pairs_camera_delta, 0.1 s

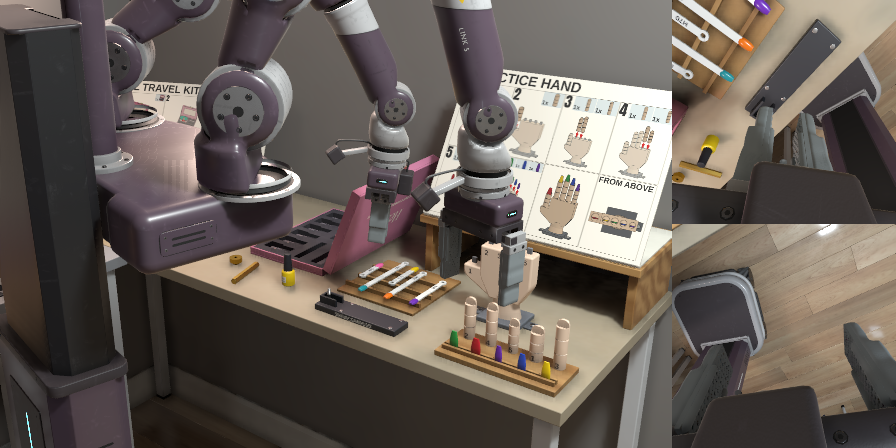R 185 74 1123, 1 93 37, 61 29 -74, 94. L 71 14 1464, -10 92 37, -17 35 -92, 20. Base. Camera 1494, -1 -93 -37

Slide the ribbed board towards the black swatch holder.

R: position x=+0 y=+0 z=+0 rotation rx=+0.0 ry=+0.0 rz=+0.1 | L: position x=+25 y=+41 z=+38 rotation rx=+0.6 ry=+11.9 rz=+5.3 | base forward=+0 left=+0 turn_left=+0.0
